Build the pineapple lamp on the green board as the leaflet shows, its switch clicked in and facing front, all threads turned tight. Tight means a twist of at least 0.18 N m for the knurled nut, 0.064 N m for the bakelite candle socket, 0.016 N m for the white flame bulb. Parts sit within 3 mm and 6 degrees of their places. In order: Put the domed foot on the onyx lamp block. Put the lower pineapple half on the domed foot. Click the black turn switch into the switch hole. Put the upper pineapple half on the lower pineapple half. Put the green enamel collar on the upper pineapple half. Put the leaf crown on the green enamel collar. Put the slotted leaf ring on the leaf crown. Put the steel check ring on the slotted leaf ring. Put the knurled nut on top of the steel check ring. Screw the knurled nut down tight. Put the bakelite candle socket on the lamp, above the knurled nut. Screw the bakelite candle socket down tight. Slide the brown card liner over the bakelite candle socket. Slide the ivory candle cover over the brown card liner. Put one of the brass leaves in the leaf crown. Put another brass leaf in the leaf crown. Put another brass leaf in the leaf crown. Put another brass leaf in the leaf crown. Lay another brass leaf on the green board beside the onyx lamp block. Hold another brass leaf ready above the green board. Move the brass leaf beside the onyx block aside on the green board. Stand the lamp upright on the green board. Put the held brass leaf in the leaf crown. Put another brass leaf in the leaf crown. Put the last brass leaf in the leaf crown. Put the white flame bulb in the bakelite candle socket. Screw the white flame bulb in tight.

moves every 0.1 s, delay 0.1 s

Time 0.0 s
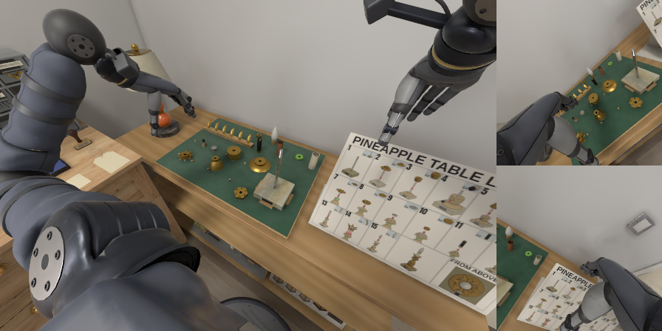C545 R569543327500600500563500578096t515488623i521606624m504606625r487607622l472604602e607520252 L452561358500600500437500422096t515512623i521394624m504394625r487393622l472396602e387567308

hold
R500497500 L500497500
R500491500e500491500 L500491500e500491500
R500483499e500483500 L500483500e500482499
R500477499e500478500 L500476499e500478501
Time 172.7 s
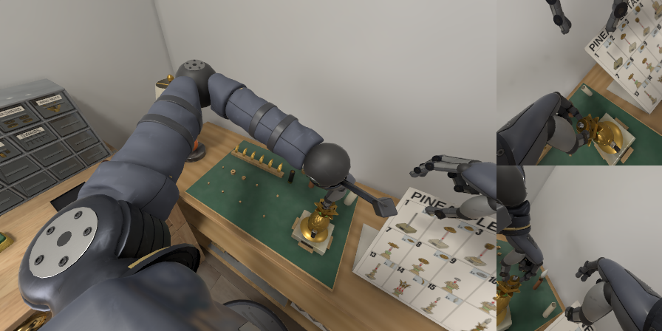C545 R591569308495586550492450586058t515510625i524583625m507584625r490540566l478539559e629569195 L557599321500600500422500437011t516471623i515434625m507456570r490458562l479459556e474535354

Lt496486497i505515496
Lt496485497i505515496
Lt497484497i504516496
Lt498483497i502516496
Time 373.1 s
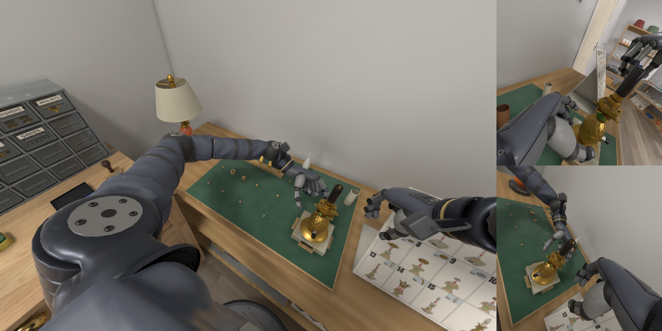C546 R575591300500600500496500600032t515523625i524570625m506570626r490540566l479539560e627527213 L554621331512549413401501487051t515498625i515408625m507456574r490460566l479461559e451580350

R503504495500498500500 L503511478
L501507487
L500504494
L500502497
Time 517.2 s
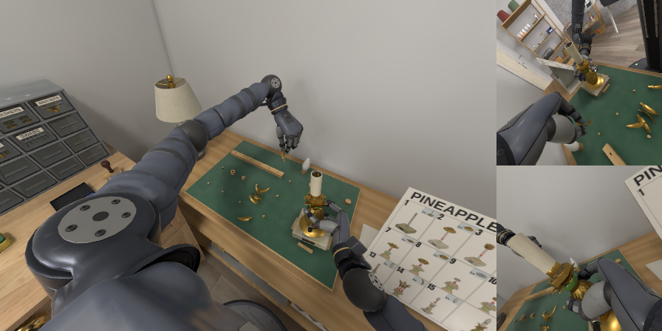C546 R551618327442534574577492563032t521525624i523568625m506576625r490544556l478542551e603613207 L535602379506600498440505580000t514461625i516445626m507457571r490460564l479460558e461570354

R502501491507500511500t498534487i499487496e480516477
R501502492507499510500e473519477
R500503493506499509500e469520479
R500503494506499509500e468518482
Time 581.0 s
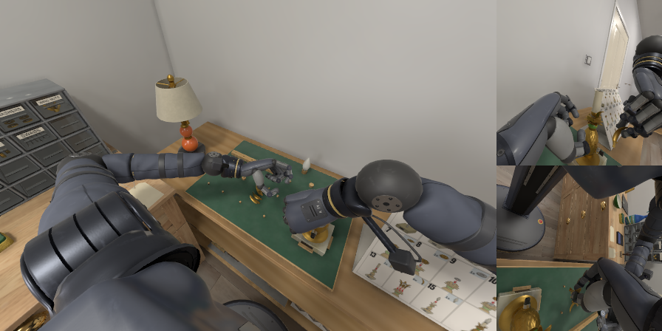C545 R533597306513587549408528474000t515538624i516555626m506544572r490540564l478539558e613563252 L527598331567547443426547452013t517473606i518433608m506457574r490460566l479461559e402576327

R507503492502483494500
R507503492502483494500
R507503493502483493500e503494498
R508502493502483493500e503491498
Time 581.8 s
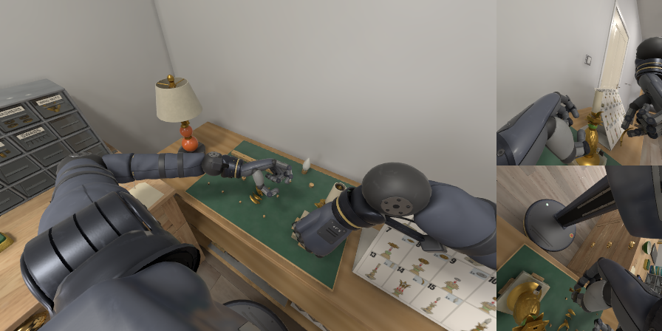C545 R539599301501582558440547435000t515538624i516555626m506544572r490540564l478539558e616560250 L527598331567547443426547452013t517473606i518433608m506457574r490460566l479461559e402576327

R511495499501484491500
R512493500501485490500
R512490502501486489500
R513488504502486488500
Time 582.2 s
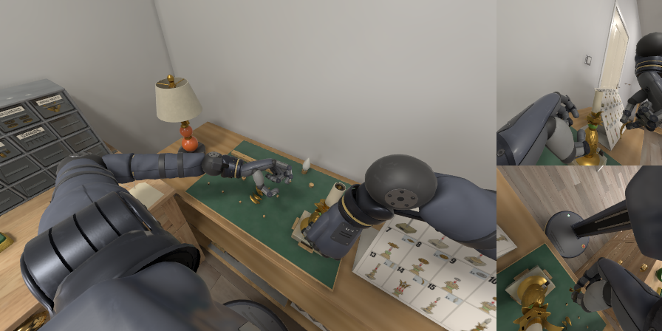C545 R544597300497581559463554424000t515538624i516555626m506544572r490540564l478539558e616556251 L527598331567547443426547452013t517473606i518433608m506457574r490460566l479461559e402576327

R513488507502488488500
R512490509501490489500
R510492510501493490500
R508496510501496492500
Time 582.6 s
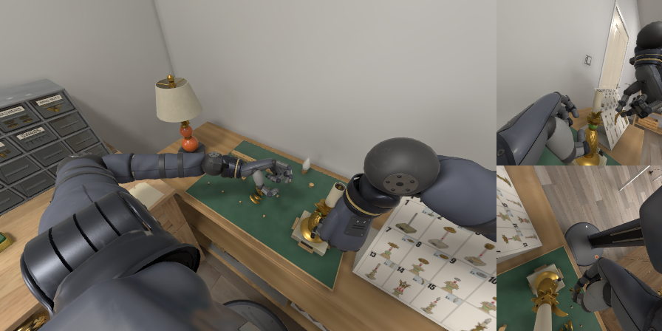C545 R549593303499580561485560421000t515538624i516555626m506544572r490540564l478539558e614549253 L527598331567547443426547452013t517473606i518433608m506457574r490460566l479461559e402576327

R505500509501498496500
R502502506501499498500
hold
hold
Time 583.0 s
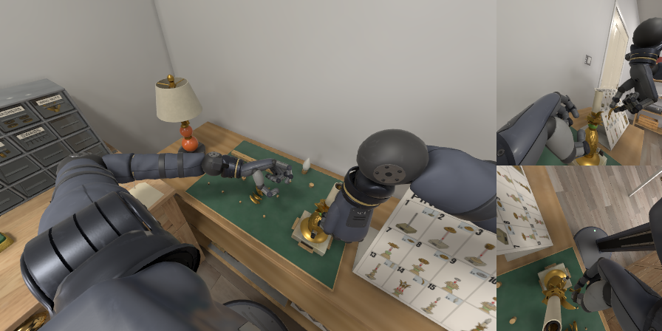C545 R552592307503579562496562421000t515538624i516555626m506544572r490540564l478539558e612547255 L527598331567547443426547452013t517473606i518433608m506457574r490460566l479461559e402576326

hold
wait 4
R502500502500501500500
R504500505501503500500
R505501506501504500500
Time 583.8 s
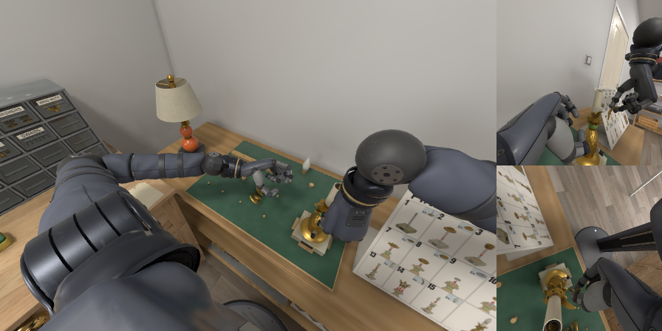C545 R552592307504578562496562422000t515538624i516555626m506544572r490540564l478539558e612547255 L527598331567547443426547452013t517473606i518433608m506457574r490460566l479461559e402576327

R505501507502504499500
R505501507502504499500
R504501506501504500500
R503501504501503500500
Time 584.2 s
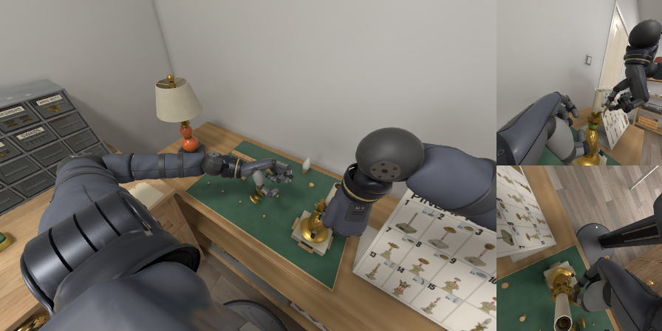C545 R555592310508577563492564424000t515538624i516555626m506544572r490540564l478539558e612547255 L527598331567547443426547452013t517473606i518433608m506457574r490460566l479461559e402576327

R502501503
R502500501501501500500
hold
R500500500
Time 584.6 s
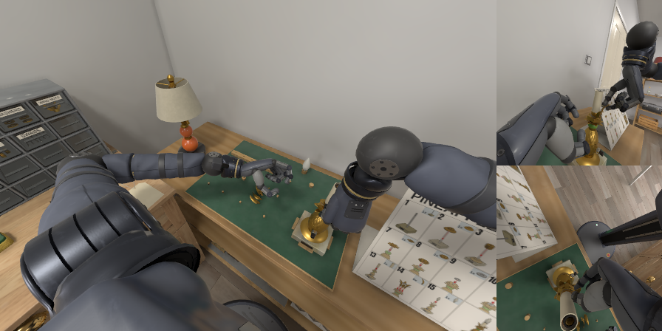C545 R556592312510576564489565425000t515538624i516555626m506544572r490540564l478539558e612547255 L527598331567547443426547452013t517473606i518433608m506457574r490460566l479461559e402576326

hold
hold
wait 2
R500500500498501500500
R500501500
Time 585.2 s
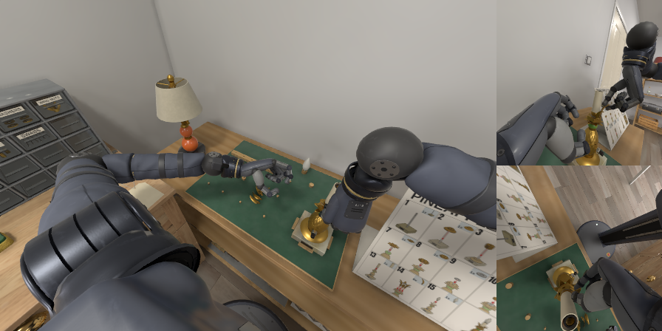C545 R556592312510576564489565425000t515538624i516555626m506544572r490540564l478539558e612547255 L527598331567547443426547452013t517473606i518433608m506457574r490460566l479461559e402576327

R500502500
R500503500499500500500
R500503500
R500503500
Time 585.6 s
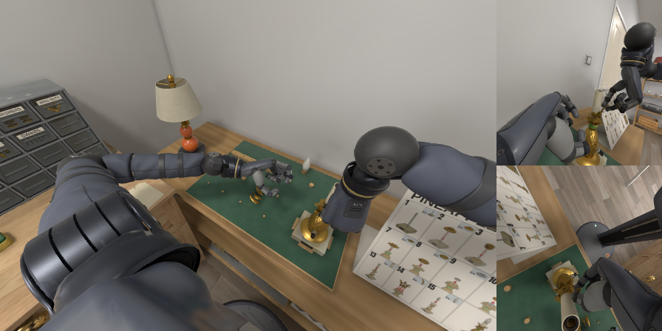C545 R556593312511578562488563423000t515538624i516555626m506544572r490540564l478539558e612548256 L527598331567547443426547452013t517473606i518433608m506457574r490460566l479461559e402576327

R500503500
hold
hold
hold
hold
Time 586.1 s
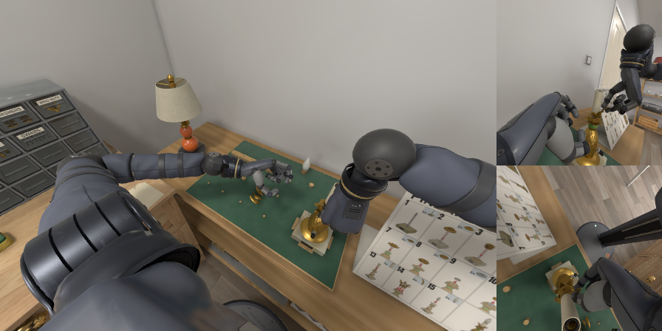C545 R556594312511578562488563423000t515538624i516555626m506544572r490540564l478539558e612548256 L527598331567547443426547452013t517473606i518433608m506457574r490460566l479461559e402576327

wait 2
R500502500
R500504500
R500505499
R500504499
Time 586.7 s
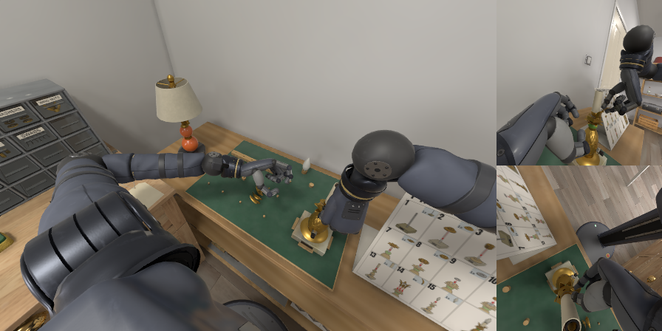C545 R556595312511578562488563423000t515538624i516555626m506544572r490540564l478539558e612549256 L527598331567547443426547452013t517473606i518433608m506457574r490460566l479461559e402576327

R500502500
R500501500
hold
hold
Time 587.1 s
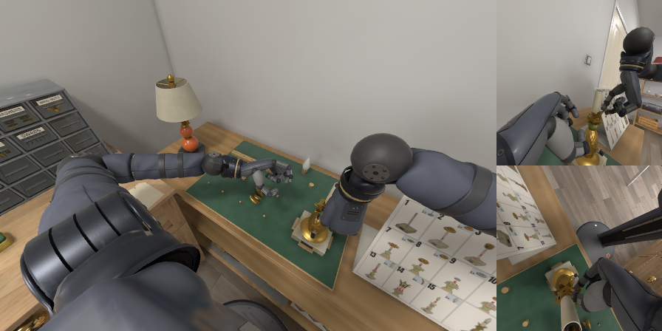C545 R556596312511578562488563423000t515538624i516555626m506544572r490540564l478539558e612549256 L527598331567547443426547452013t517473606i518433608m506457574r490460566l479461559e402576327

R500501500t500501500i500499500
R500501499t500501500i500501500
R500501499t500498500i500502500
R500501499t500497500i500503500
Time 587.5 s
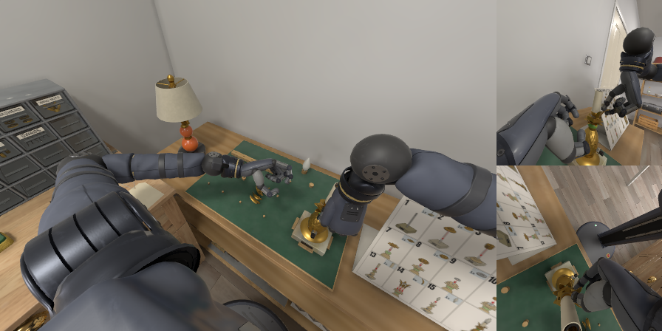C545 R556596312511578562488563423000t515538624i516555626m506544572r490540564l478539558e612550256 L527598331567547443426547452013t517473606i518433608m506457574r490460566l479461559e402576327

R500502498t500496500i499504500
Rt500492500i499508500m500500501
R500501498t500492500i499508500m500500502r500500501l500500501e502497498
Rt500495500
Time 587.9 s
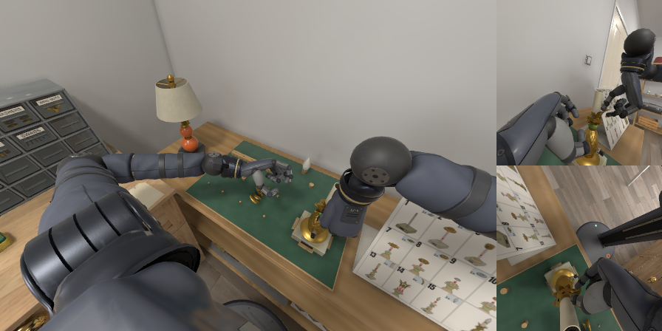C545 R556597311511578562489563423002t515534625i516559626m506544572r490540564l478539558e612550255 L527598331567547443426547452013t517473606i518433608m506457574r490460566l479461559e402576326

R499498496
R499496494m500500501r500500501l501500501
R499494492 L500501500501501501500
R499493490 L500503501502503502500e504501504
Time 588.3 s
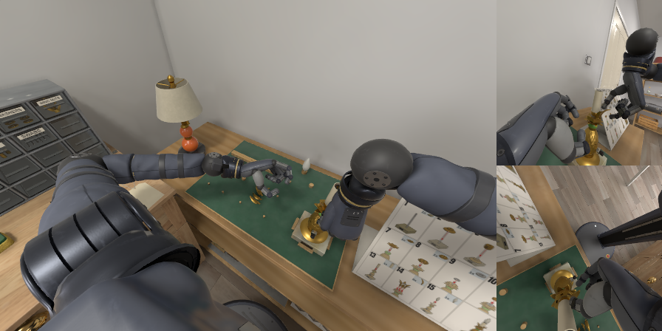C545 R555597310511578562488563423011t515528624i515565626m506544574r490540565l478539559e612549255 L527599331567547443426547452013t517473606i518433608m506457574r490460566l479461559e402576326

R498492488 L501505502503507504500e507503507
R497491486 L501508503504510506500e511505509
R497490485 L501510504507512508500e514506510
R498490484 L501512504509514509500
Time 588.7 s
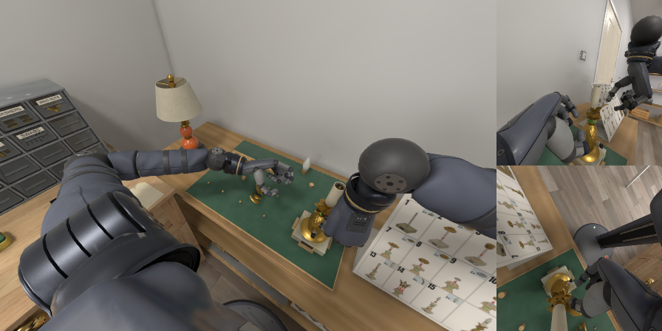C545 R555593304511578562489563423012t515528625i515566626m507544574r490540566l479539559e614547253 L527601331559553439420545461013t517473606i518433608m506457574r490460566l479461559e405577329

R498492487 L501512504509515509500
R499495492 L501513504510514508500
R500498496 L500513503511514506500
L500512502511515506500
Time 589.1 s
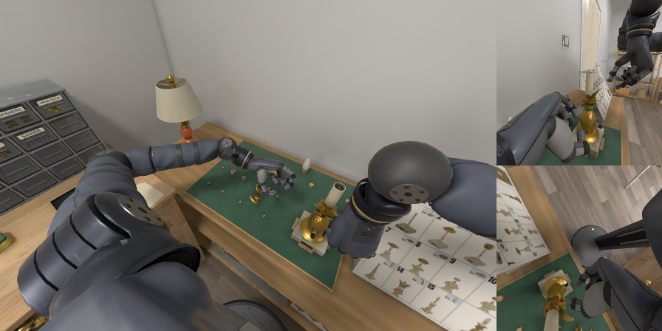C545 R554590299511578562488563423012t515528625i515566626m507544574r490540566l479539559e615545252 L527607333538567437409538485013t517473606i518433608m506457574r490460566l479461559e413580334

L500512502511515505500
R500500500 L500512502512515504500
L499512501512515503500
L499512500512515502500
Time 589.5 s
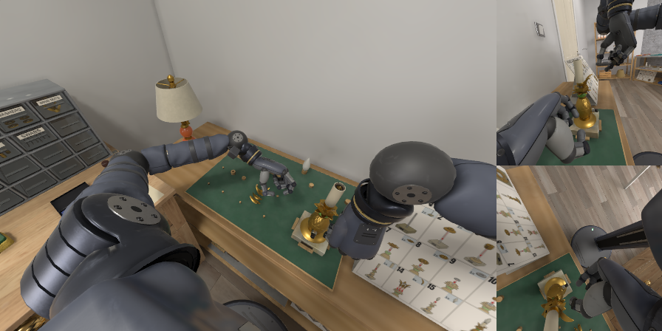C545 R554590299511578562488563423012t515528625i515566626m507544574r490540566l479539559e615545251 L526613334519580443406531512013t517473606i518433608m506457574r490460566l479461559e421584338

L499512500512515501500
L499512501512515501500
L498512501512515500500
L498511500511515499500
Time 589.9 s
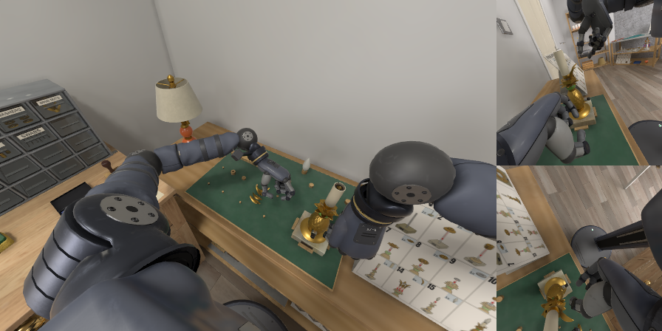C545 R554590299511578562488563423012t515528625i515566626m507544574r490540566l479539559e615545251 L525619335505589455411524538013t517473606i518433608m506457574r490460566l479461559e428586341

L497511500511516498500
L497511500510516498500
L497511501510516497500
L497510501509516497500
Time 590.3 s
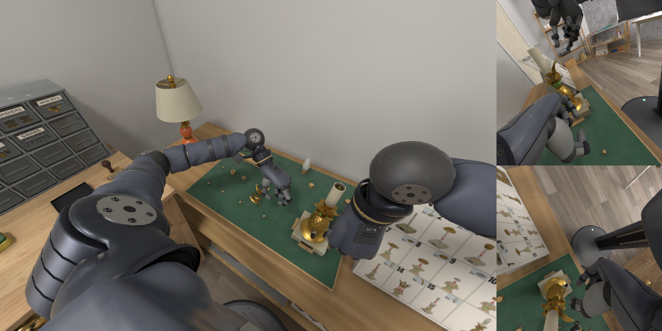C545 R554590299511578562488563423012t515528625i515566626m507544574r490540566l479539559e615545251 L523624336499595470423518561013t517473606i518433608m506457574r490460566l479461559e433587343

L496509501508516497500
L496509501508517496500
L496509501508517495500e506499503
L496508502507517496500
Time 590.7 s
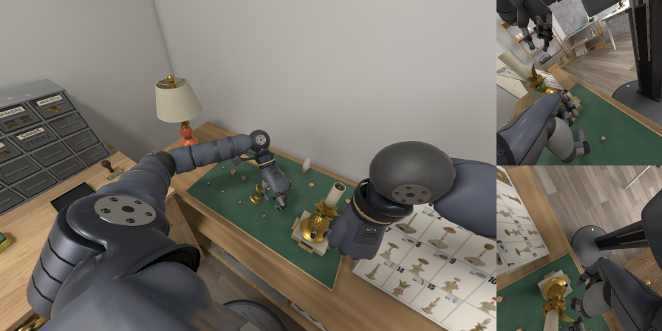C545 R554590299511578562488563423012t515528625i515566626m507544574r490540566l479539559e615545251 L522629337498599483442513580013t517473606i518433608m506457574r490460566l479461559e437589343

L495507502506518496500
L495506502505518496500
L495505503504518496500e507496504
L495505503503519497500e508495505
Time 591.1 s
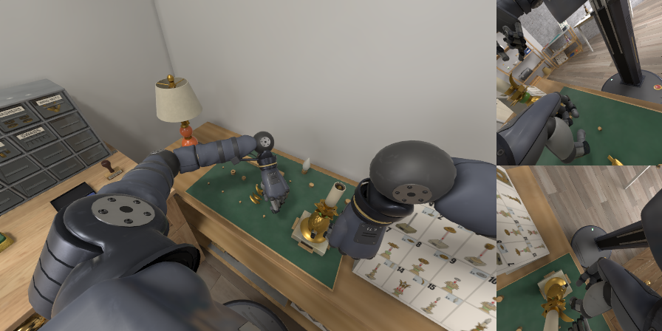C545 R554590299511578562488563423012t515528625i515566626m507544574r490540566l479539559e615545251 L520632338502600493466508594013t517473606i518433608m506457574r490460566l479461559e439588344

L495504504503519497500
L496503505503518498500
L496502505502518498500
L495502505502519499500
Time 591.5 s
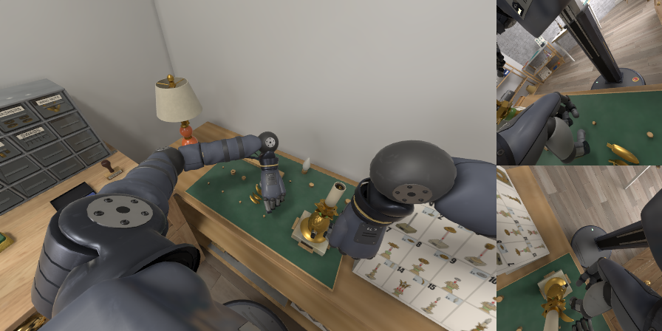C545 R554589299511578562488563423012t515528625i515566626m507544574r490540566l479539559e615545251 L518634340505600496494504600013t517473606i518433608m506457574r490460566l479461559e443587346

L495501505502519499500
L495501506501519500500e510493505
L495501506501519500500e510486508
L496499506501519501500e511481510
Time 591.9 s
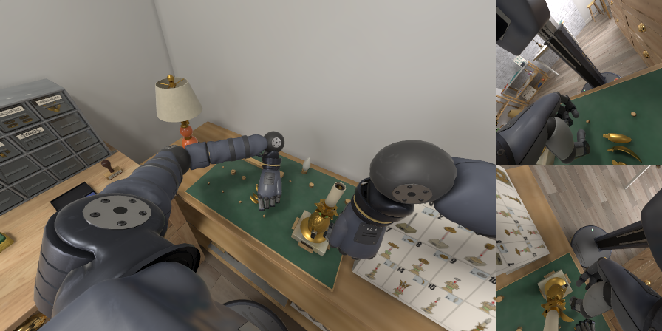C545 R554589299511578562488563423012t515528625i515566626m507544574r490540566l479539559e615545251 L516635343506600497523502597013t517473606i518433608m506457574r490460566l479461559e448586347

L496499506502519501500e512479510
L496499506502519501500e511481508
L495500506502518502500e511482507
L496501506501517502500e512484506
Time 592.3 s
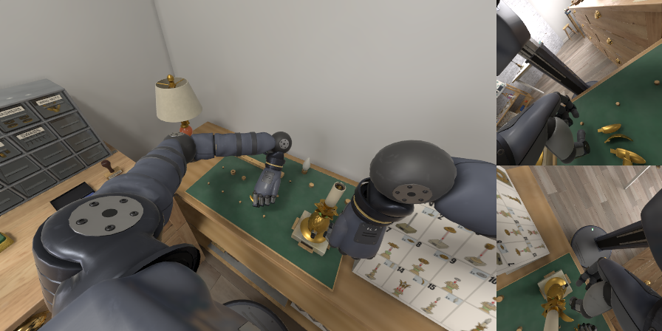C545 R554589299511578562488563423012t515528625i515566626m507544574r490540566l479539559e615545251 L514634345504600498550500587013t517473606i518433608m506457574r490460566l479461559e452578351

L497502505501514502500e509488504
L497503504502511502500e507490503
L498504503502507501500e506490503
L499505502501504501500e505493502
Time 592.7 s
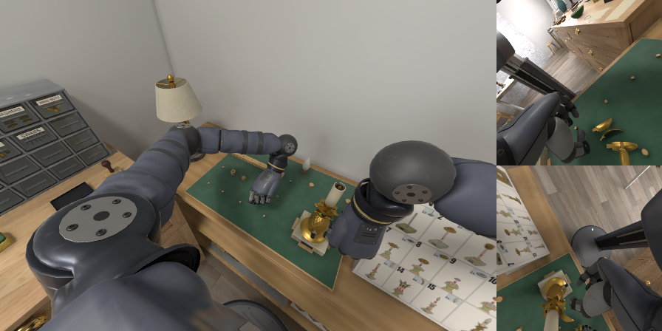C545 R554590299511578562488563423012t515528625i515566626m507544574r490540566l479539559e615545251 L512635348501600499567500574013t517473606i518433608m506457574r490460566l479461559e456572353

hold
hold
hold
hold
hold
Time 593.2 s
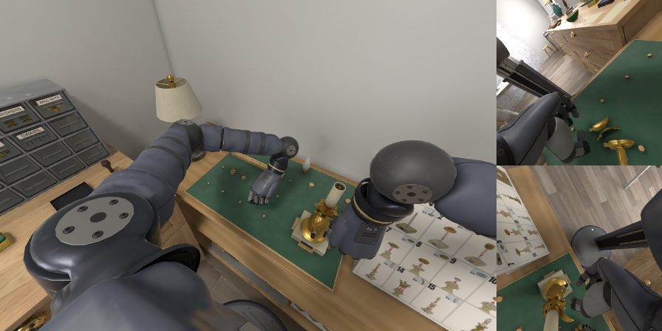C545 R554589299511578562488563423012t515528625i515566626m507544574r490540566l479539559e615545251 L512637348500600500570500572013t517473606i518433608m506457574r490460566l479461559e458570354

L501505500500502500500t500499500i500501500
L502510501500504500500t500497499i500503499m500500498r500500498l500500499
L503515502500507500500t500499500i500501500m499500500r499500500l501500500
L503518502500508500500t500497499i500503499m500500499r500500499l500500499
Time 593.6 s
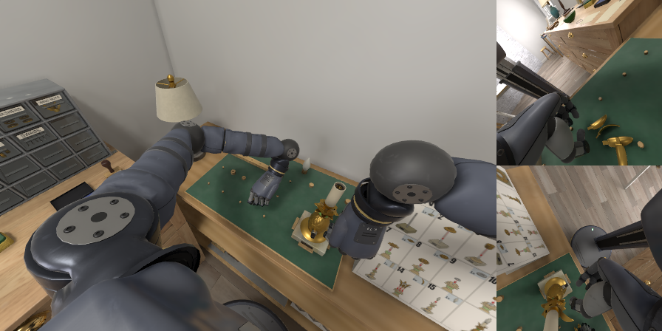C545 R554589299511578562488563423012t515528625i515566626m507544574r490540566l479539559e615545251 L512640349500600500573500569011t517472606i518435607m506457573r490460565l479461559e459571354

L502518501500506500500t500498500i500502500m500500501r500500501l500500501
L501515501t500499500
L500512500t500498499i500503499m500500498r500500498l500500498
L500509500t501500500i500501500m500499500r500500501l501500500
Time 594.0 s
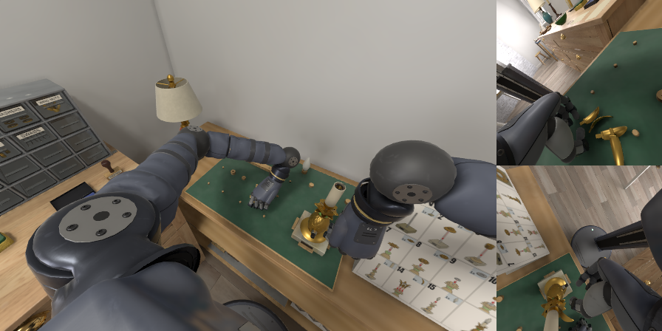C545 R554589299511578562488563423012t515528625i515566626m507544574r490540566l479539559e615545251 L513647349500600500577501563008t517470606i518437607m506457574r490460566l478461560e462574353

L500505500t500498499i500503499m500500499r500500499l501500499
Lt500500501i500499501m500500502r500500501l500500501
Lr500500501l500500501
Lt500501501
hold
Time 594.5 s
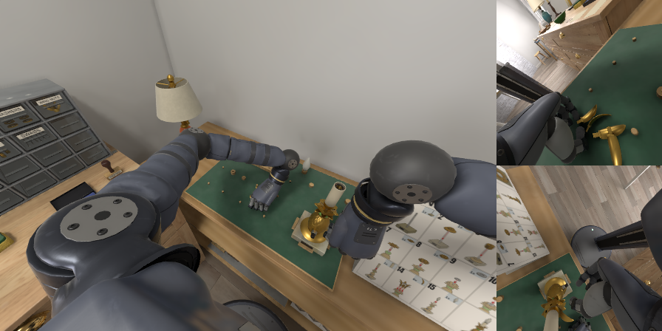C545 R554589299511578562488563423012t515528625i515566626m507544574r490540566l479539559e615545251 L513649349500600500577500563006t517468606i518437608m506457574r490460566l479461559e463575353

hold
Lt500495500i500505500
hold
Li501505500
Li501505500
Lt500499500i501505500
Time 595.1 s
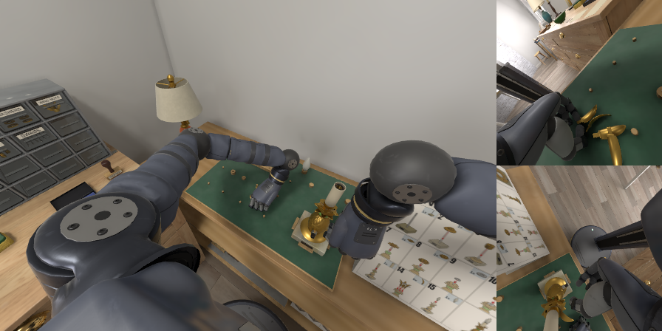C545 R554589299511578562488563423012t515528625i515566626m507544574r490540566l479539559e615545251 L513649349500600500577500563000t517464606i518442608m506457574r490460566l479461560e463575353

Lt500499500i500505500
Lt500502499i500501499
Lt500499498i500502498m500500498r500500498l500500498
Lm500500497r500500497
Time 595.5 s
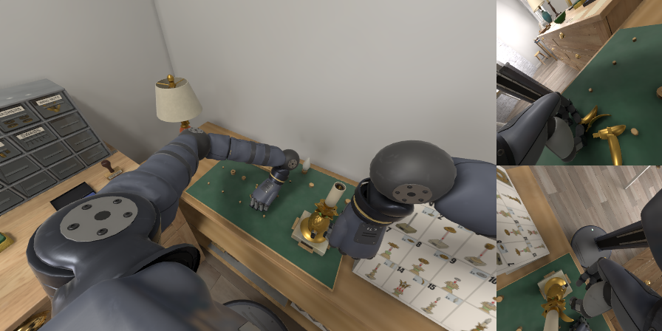C545 R554589299511578562488563423012t515528625i515566626m507544574r490540566l479539559e615545251 L513649349500600500577500563000t517465607i519446609m506457574r490460566l479461560e463575353

Lt500497499i500502499m500500497r500500497l501500497
Lm500500497r500500497
Li500502499m500500497r500500497l501499498
Lm500500497l500499498
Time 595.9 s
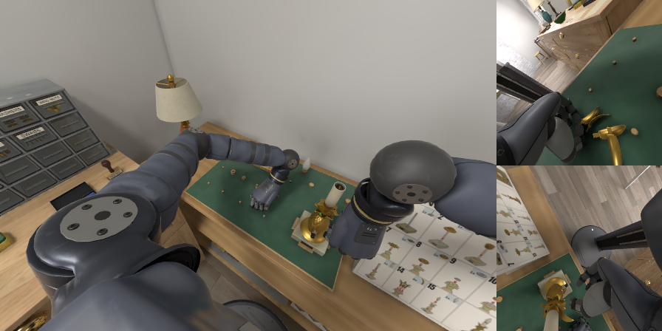C545 R554589299511578562488563423012t515528625i515566626m507544574r490540566l479539559e615545251 L513649349500600500577500563000t517464606i519446608m507457570r490460562l479461556e463575353

L501500498i501503499m500500497r500499498
L503499496500498500500m500499498l500499498
L504499494500496499500t501497499r500499498
L505500494500496499500
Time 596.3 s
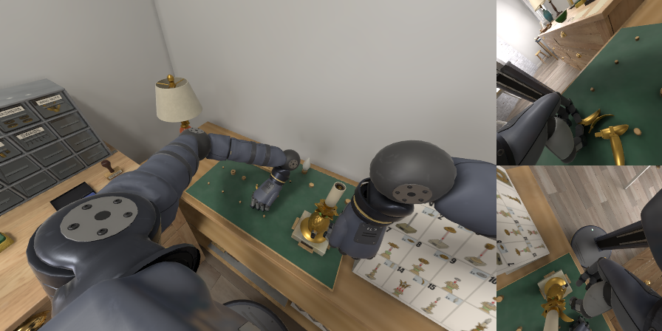C545 R554589299511578562488563423012t515528625i515566626m507544574r490540566l479539559e615545251 L514648348500600500576500565000t517464606i519447608m507456567r490459560l479459554e463576352

L505500493500496500500
L505500493500495500500t501498499i500502499r499500500l500500501
L505500493500495500500m500500501r499500501
L506500493500495500500
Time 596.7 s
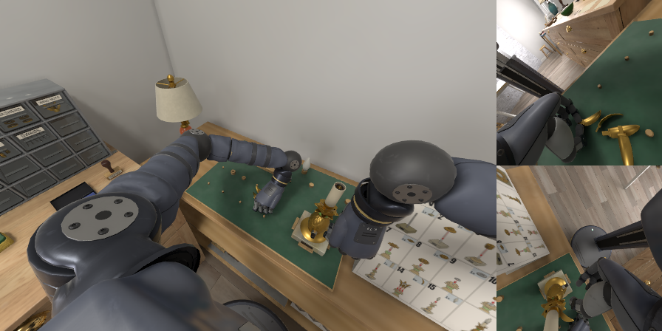C545 R554589299511578562488563423012t515528625i515566626m507544574r490540566l479539559e615545251 L516649345500600500571500570000t518464606i519446608m507456567r490459559l479459554e463576352

L505499494500496500500t500498500r500500501
L504499495500497500500
L503500496500497500500
hold
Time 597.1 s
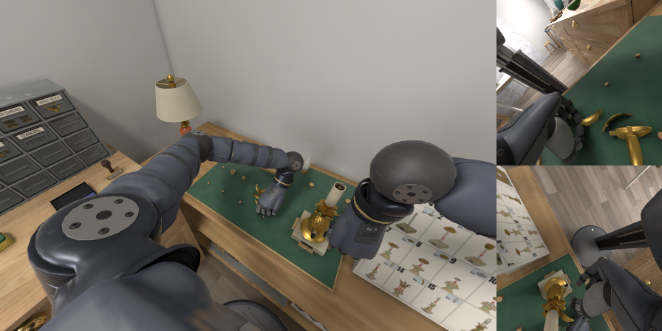C545 R554589299511578562488563423012t515528625i515566626m507544574r490540566l479539559e615545251 L518648343500600500567500574000t518464606i519447608m507456568r490459560l478459554e464577352

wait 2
Lt500499499i500501499
Lt500500499i500501500
Lt500502500i500499500
Lt500503500i500497500
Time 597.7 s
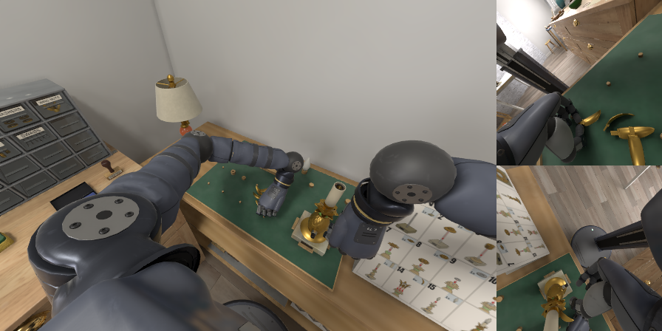C545 R554589299511578562488563423012t515528625i515566626m507544574r490540566l479539559e615545251 L518649343500600500567500575000t517464606i519446608m507456568r490459560l478459554e464577352

Lt500504501i500496500
Lt500507501i499490500m500500502r500500501l500501501
Lt500506500i498490500m500501504r500501503l500501503
Lt500503500m500501505l501502503
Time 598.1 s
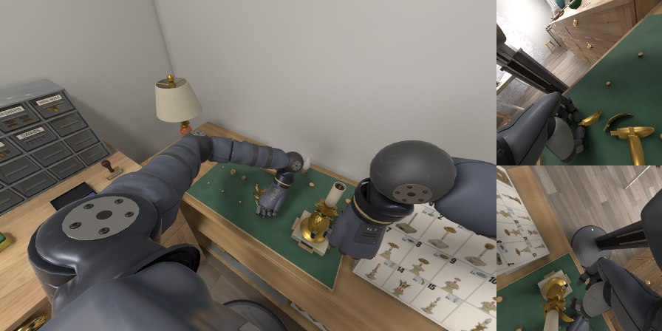C545 R554589299511578562488563423012t515528625i515566626m507544574r490540566l479539559e615545251 L518649343500600500567500575006t517469607i519441608m507456568r490459561l478459555e464577352

Lr500501503l501501503
Lm500500502r500500502
Lm500500502r500500502l500500502
hold
Lr500500501
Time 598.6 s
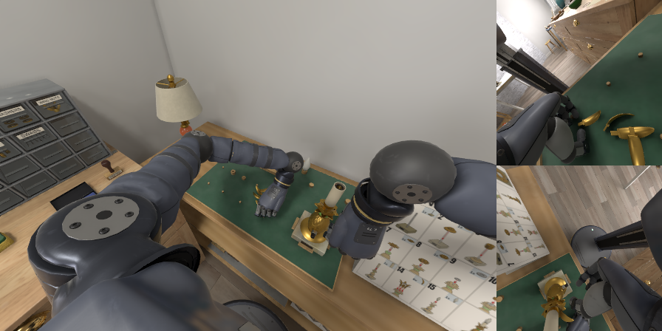C545 R554589299511578562488563423012t515528625i515566626m507544574r490540566l479539559e615545251 L518649343500600500567500575012t517473607i517434608m507457574r490460565l479461559e464577352

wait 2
L500500501499501500500
L499500503499502501500
L498501504499503501500
L498501504499504501500
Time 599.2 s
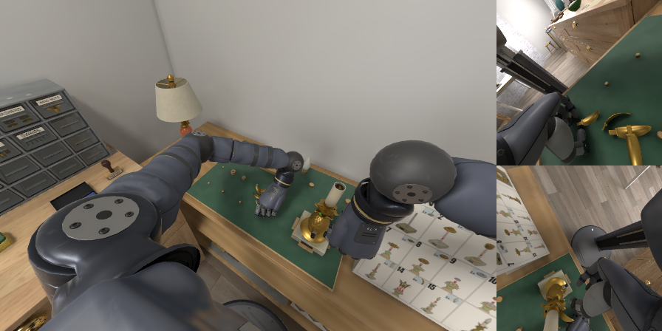C545 R554589299511578562488563423012t515528625i515566626m507544574r490540566l479539559e615545251 L518649343499600499568501573012t517473607i517434608m507457574r490460566l478461560e465578352

L498502503
L499503502
L500502501500501500500
hold
